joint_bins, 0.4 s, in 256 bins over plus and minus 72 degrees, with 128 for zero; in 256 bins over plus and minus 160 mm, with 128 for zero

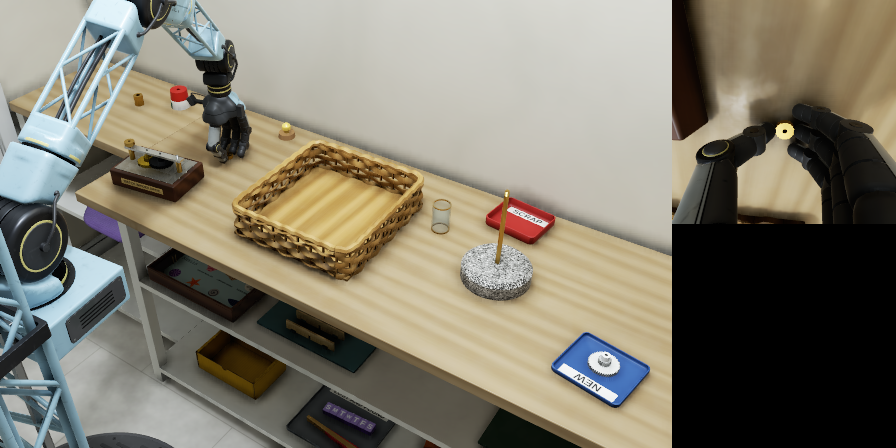R joints -2 51 13 85 -14 46 17, 818 137 824, 1 0 -100, 100 6 1, 23, tips 0 -24 176, 30 19 177, 0 23 179, -30 17 177. Torso joints 468. Base. Camera -546 -991 1887, 69 40 -60, 49 -87 -2

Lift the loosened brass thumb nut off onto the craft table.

128 128 128 128 128 128 128 68 128 120 128 128 134 129 128 133 128 128 135 129 128 128 128 128
